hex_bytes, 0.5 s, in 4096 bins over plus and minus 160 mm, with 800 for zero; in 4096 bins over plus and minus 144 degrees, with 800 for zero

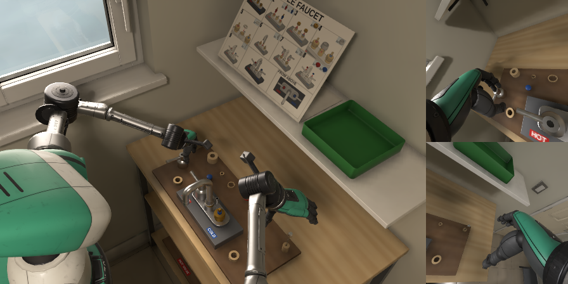R 200 909 597, 0 100 0, 95 0 31, 96, tips 15 -12 123, 21 106 124, 4 106 125, -13 107 122, -28 104 102. L -64 1085 963, 0 100 2, -24 2 -97, 37, tips 15 -21 125, 24 -73 125, 7 -73 125, -10 -41 66, -21 -40 58. Base. Camera 1237, 1 73 69, 100 -2 0

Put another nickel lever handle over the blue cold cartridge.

80080080080080080000080080080080080080080080080080080080080080080065256E95F7F48006039C38008008008008008008008008008008008007FB80E808800800800
